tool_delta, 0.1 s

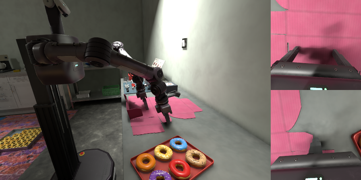R 162 407 638, 26 96 1, 8 -1 -100, 0. L 55 414 887, 24 97 1, 5 0 -100, 110. Base. Camera 431, -2 31 95, 100 6 0

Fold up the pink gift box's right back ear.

R507484475502500500501 L497500510500500500501 B500500500
